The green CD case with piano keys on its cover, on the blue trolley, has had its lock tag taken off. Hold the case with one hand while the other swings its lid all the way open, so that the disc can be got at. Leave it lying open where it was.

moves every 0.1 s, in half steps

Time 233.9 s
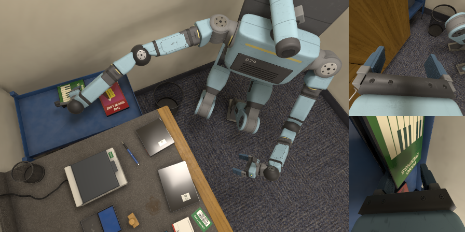C569 R391772386478566572468426558060e474714415 L611791295423553535554526580094e708797353

R514492505485508537500
R514490505487518539500 L500500500
R513490509489530537500
R511490515489540535500
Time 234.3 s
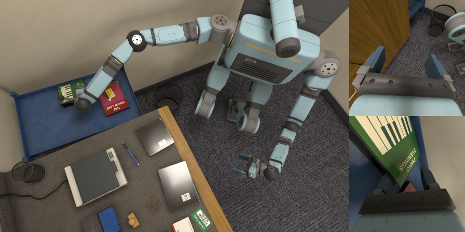C569 R394770387468565569498427568060e470707427 L611791295423553535554526580094e708797353

R509492515487540537500
R509496513485538539500
R507500510483538539500
R506502504483536539500
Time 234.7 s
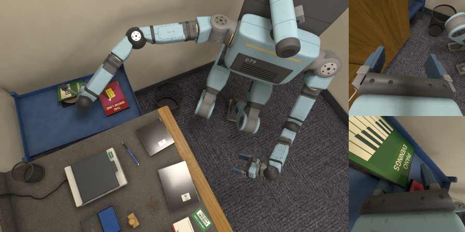C569 R396769390470564571539441570060e469707430 L611791296423553535554526580094e708797353

R508504499483536539500
R508504499483536539500
R506504500483536539500
R504504498483536539500
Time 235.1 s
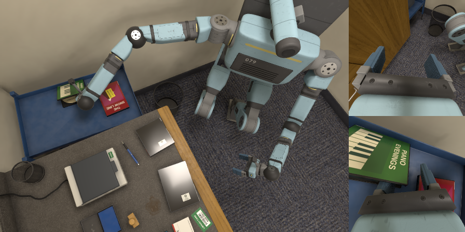C569 R397770390470564570572467561060e469708432 L611791296423553535554526580094e708797353

R500506496483538539500
R497508492483538539500
R495508492483536539500
R495506492483534539500e503500488
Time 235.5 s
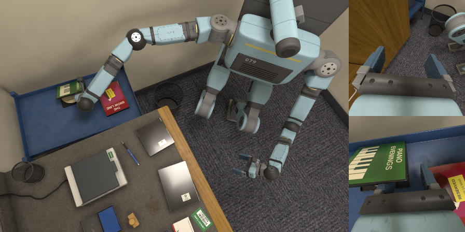C569 R397772388470564571592500539060e469709430 L611791296423553535554526580094e708797353

R496504494487530533500
R498504494490524525500
R498504498495512514500
hold
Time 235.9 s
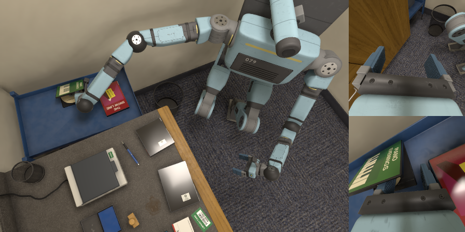C569 R396773387470564571595521522060e470710428 L611791295423553535554526580094e708796353

hold
R500498500498500500500
R498500498498500500460
R496500498500500500500
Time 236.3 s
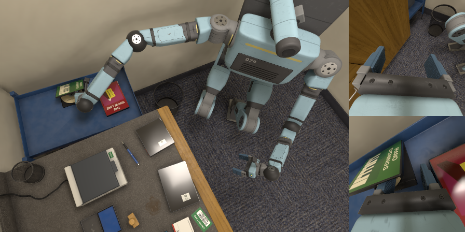C569 R396772387470565570595521521060e470710428 L611791296423553535554526580094e708796353

R490500497
R484498495
R483498493
R483498493
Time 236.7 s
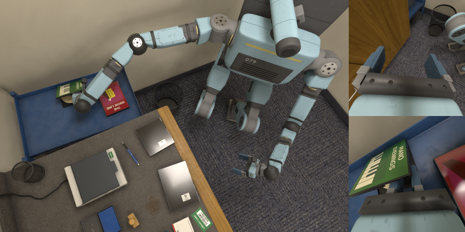C569 R393772386470564570595521521020e471711424 L611791296423553535554526580094e708796353

R482498495
R479498494
R479498494
R481498493
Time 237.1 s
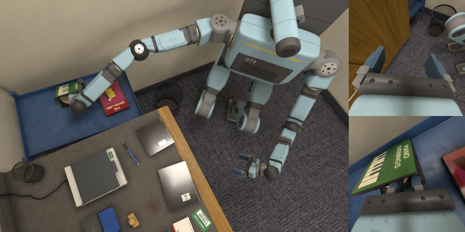C569 R388772385470564570595521521020e473714417 L611791296423553535554526580094e708796353

R486500495504492496500
R492500499507480487500
R498502500509470481500
R500502500510462477500
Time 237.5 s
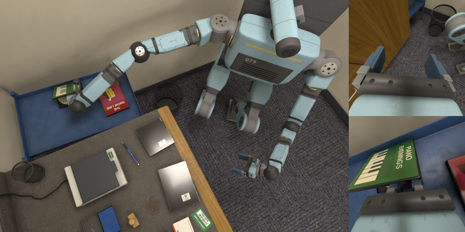C569 R386772384466564569593512535020e474714417 L611791296423553535554526580094e708796353

R500502498510454479500
R500502496509450487500
R500502494504448496500
R501502490500448498500
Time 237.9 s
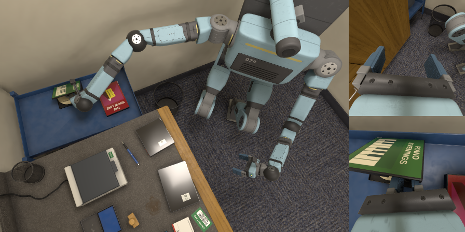C569 R386772383448564557574499567020e469708430 L611791296423553535554526580094e708796353

R501502490500448498500
R501502490500446500500
R501502492500446500500
R503500492498448500500
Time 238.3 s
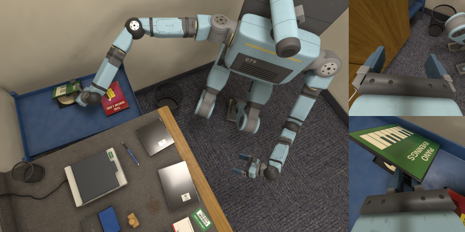C569 R387773381430564532541499591020e467706446 L611791296423553535554526580094e708796353

R505500492498452500500e499494562
R504500494498462500500e502494548
R502502498498476500500
R500502500500490500500
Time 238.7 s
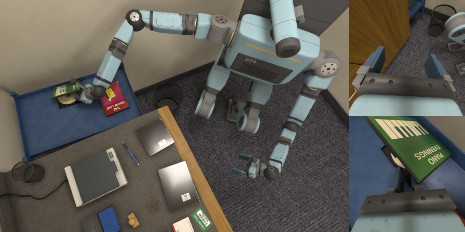C569 R388773380424564510513500599020e467705457 L611791296423553535554526580094e708797353

hold
hold
hold
L500498500
Re500492498 L500492500e500490502
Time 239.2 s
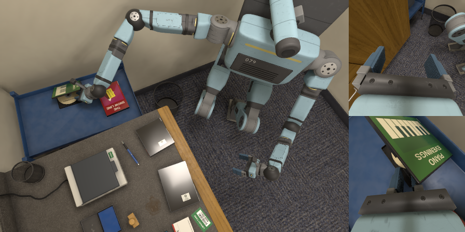C569 R388773380424564509512500599020e467705457 L611791296423553535554526580094e707797353

R500502500e500486494 L500484500e500482502
Re499482492 L500480500e500478500
Re499480490 L500476500e500476500
Re499474488 L500470500e500470500
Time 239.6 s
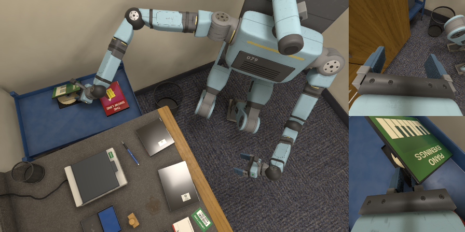C569 R388773380424564509512500599020e467701455 L611785296423553535554526580094e707792353

Re499472486 L500466500e500464500
Re501470484 L500464500e500462500
Re501470482 L500462500e500462500
Re501472482 L500460500e500462500
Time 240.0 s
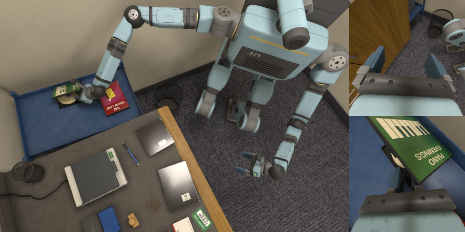C569 R388773380424564509512500599020e467695451 L611777296423553535554526580094e707784353

Re501472484 L500458500e500460500
Re501472482 L500458500e500460500
Re500472480 L500462500e500460500
Re500472480 L500464500e500460502
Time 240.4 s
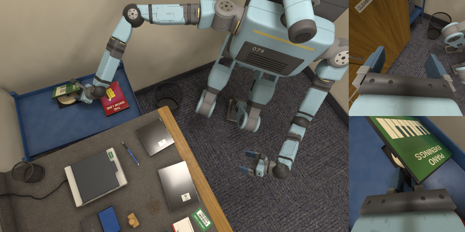C569 R388773380424564509512500599020e467689447 L611768296423553535554526580094e707775353

R500498500e501476482 L500468500e500464502
Re501482486 L500472500e500472500
Re501486490 L500478500e500478500
Re501488492 L500482500e500482500
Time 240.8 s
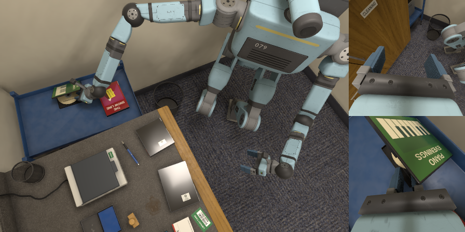C569 R388773380424564509512500599020e468685443 L611762295423553535554526580094e707768353

L500488500e500488500
hold
R500498500 L500498500
hold
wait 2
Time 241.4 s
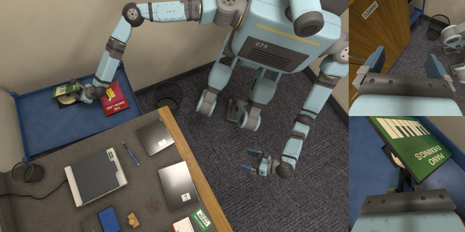C569 R388773380424564509512500599020e468684443 L611761296423553535554526580094e707767353

R502500500500490500500
R504502500500478500500e499504538
R506502502500468500500
R506502502500458500500
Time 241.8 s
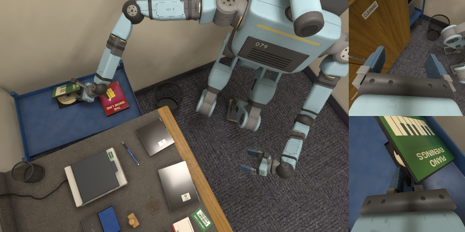C569 R389773380423564498497500600020e467684449 L611761296423553535554526580094e707767353

R508502499500454500500
R510502501500456500500
R508500501500464500500
R506500502498474498500
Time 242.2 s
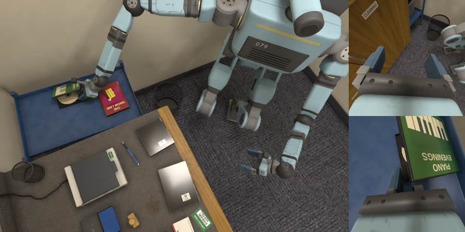C569 R391773380428564474466499594020e467683459 L611761296423553535554526580094e707767353

R502500500498486498500
R500500500500496500500
hold
R500500500
R500502500500500500503
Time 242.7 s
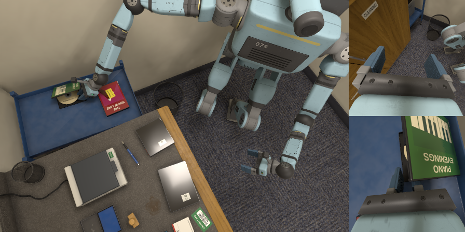C569 R391773380430564470460500592020e467683460 L611761296423553535554526580094e707767353

R498506500498500506503
R498510498495500510500
R498514500
R498512502500500498500
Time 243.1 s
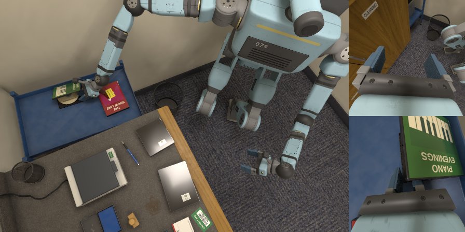C569 R390776380427560468460500592023e467685460 L611761296423553535554526580094e707767353

R496510502504500494500
R496508504503500492500
hold
R498500502
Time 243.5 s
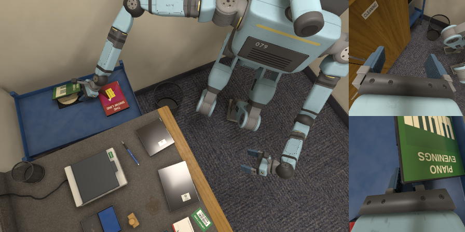C569 R390777380430564469460500592023e467685458 L611761296423553535554526580094e707767353

hold
hold
R500500500500500500477 L500500500500500500460
L500500500500500500460
L500500500500500500460
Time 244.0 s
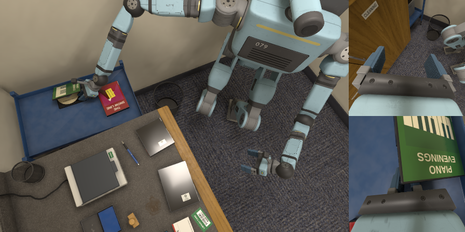C569 R390777380430564469460500592006e467685458 L611761296423553535554526580083e707767353

hold
L500500500500500500460
L500500500500500500476
hold
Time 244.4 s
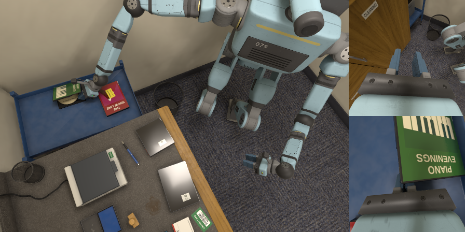C569 R390777380430564469460501592002e467685458 L611761295423553535554526580030e707767353

hold
hold
L498494502492504505500
L494488504485510509500
R500494500 L493480509475518516500
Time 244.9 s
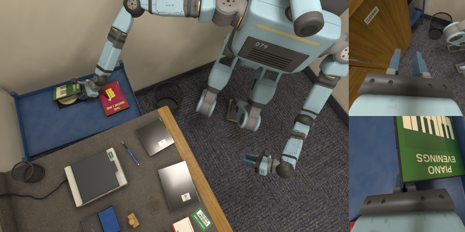C569 R390777380430564469460501592002e467685458 L610759296422552535557536574030e708767353

R502488498 L489472511466524525500
R505474490 L487468511458528529500
R508462477 L487468511456530530500
R511444459 L487466511456530530500
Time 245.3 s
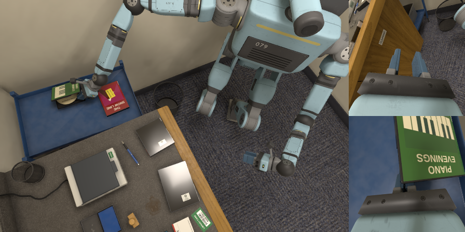C569 R391770377430564469460500592002e467683460 L607752299419546537559568544030e707766352

R516432445502498500500 L487466511454528530500
R529422434502494500500 L487466513454526532500
R545418428500488502500 L489468513454526532500
R563424429498478502500 L489468513454524532500
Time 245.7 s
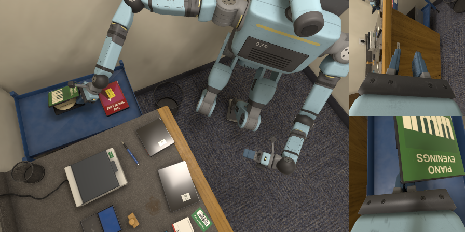C569 R399753362432564465454500589002e467680460 L604745301417540538545589504030e706766351

R579430434500468500500 L487466511454524532500
R589434437500462500500 L487466511452524530500
R597438436500460500500e501488518 L487466513452522532500
R599438438500460500500e503486510 L487466513452520532500
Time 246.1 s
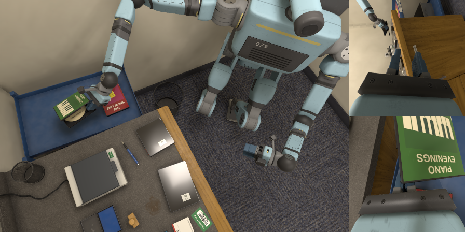C569 R420738347445564447430499572002e467677464 L602737304414534539520591465030e704765351

R599438438500460500500e502488502 L487468511452520532500
R599440438498458498500e502484496 L487468513452520532500
R599440438500458498500e499484490 L487466511450518534500
R600438442500458500500 L487464511450516534500
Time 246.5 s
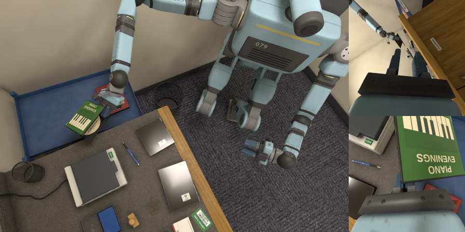C569 R442725334464565433412500547002e467674463 L599730307413527540491573432030e702765350

R602442448500460500500 L487466511450516532500
R609452461498458500500 L487468513450516532500
R615466479498456500500 L487468513452514532500
R621478503500454500500e501496514 L487466513450514534500
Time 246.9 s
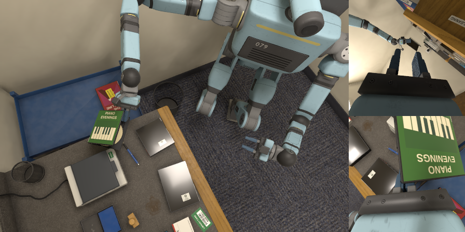C569 R467715327488564424401499516002e467672461 L596722309411521542468537413030e699764350

R628488518500454498500e502496520 L489466511450512534500e478500504
R632494524500454498500 L489466511450510534500
R630496526500454500500 L487466513450510534500
R631496528500452500500 L487466513449510534500
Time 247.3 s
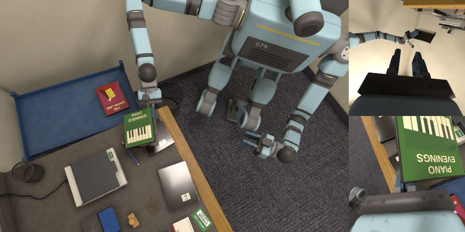C569 R496713333515564425402499480002e468672465 L593715312410514542456491410030e694764350

R631494530500452498500 L487466513449508534500
R631494530500454498500 L487466511450506534500
R631494530500454498500e498488480 L487466511450506534500
R631496530502452500500 L489468511448504532500
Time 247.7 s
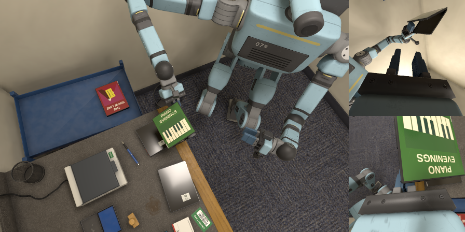C569 R525712340540564435415500447002e467671462 L590707315410507543460447425030e690764350

R631494530500454500500 L489468511449504534500
R623496529500456498500 L487468511452504534500
R610496527500460498500 L489470511458502529500
R584498522500470498500e501484458 L493478509468502523500
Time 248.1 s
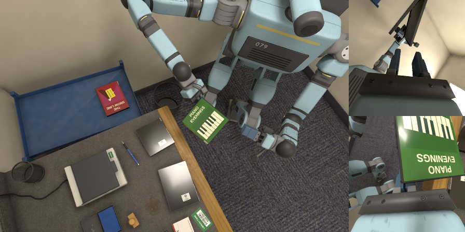C569 R551710346559564451436500423002e467669452 L587700317410501543475417450030e686763351

R553498514500480500500e502486470 L496486506479502514500
R525498506 L498494502489500507500
L498498500
R500502500500500498500
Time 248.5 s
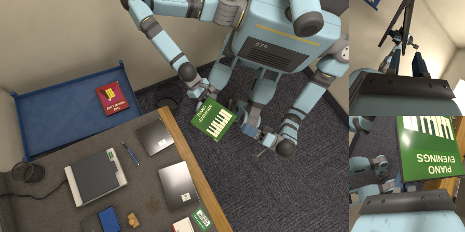C569 R556710347562564455441500419002e468667448 L587699318410500544479412457030e685763350

hold
hold
L489500509500500500494
L473500520
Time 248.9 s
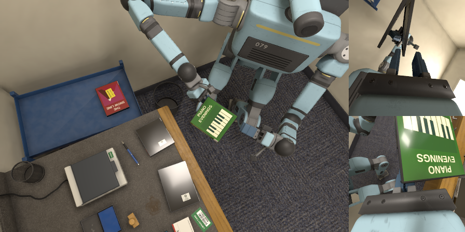C569 R556710347562564455441500419002e467668448 L585699319410500544479412457029e684763351

L456500531
L447500538502500500500e463498519
L449492534510500495500e461494515
L456486522517500491500
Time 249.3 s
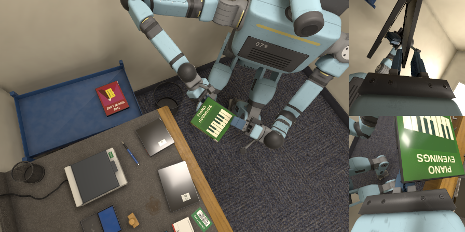C569 R556710347562564455441500419002e468667448 L574698326410500544477415452024e677762354

L468476499531500484500
L477466482542500479500
L480464473548500476500
L478466470550500476500
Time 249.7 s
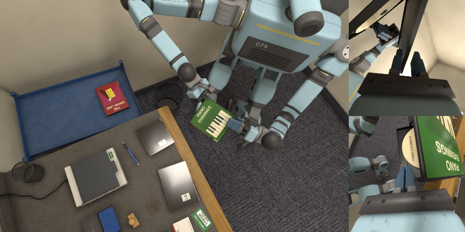C569 R556710347562564455441500419002e468667448 L568691322410500544465440428024e671757350

L475470466550500476500
L475476464548498476500
L473482464548498476500
L473486462550500476500
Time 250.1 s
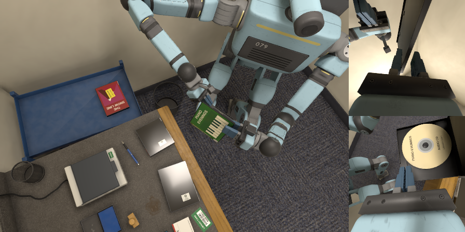C569 R556710347562564455441500419002e468667448 L563686314410500544457479412024e665749345

L471490460550500476500
L471496460548500476500e494464468
L471502460548500476500e499466466
L473508458548498474500
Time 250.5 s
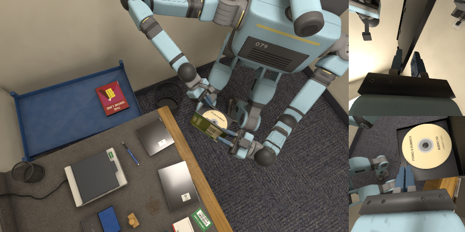C569 R556711347562564455441500419002e467667448 L556686305410500544457521412024e662742338

L471512460548498474500
L473516462548500476500
L475522464550500476500
L475528466550498476500
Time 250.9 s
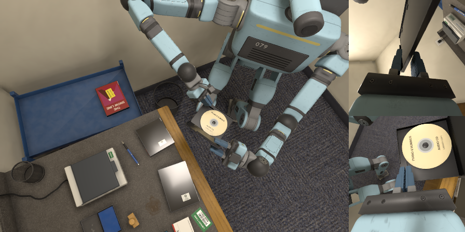C569 R556710347562564455441500419002e468667448 L550690296410500544465560429024e658736336

L476532470548498476500
L480534473548500476500
L482538475548500476500
L484544477548500476500
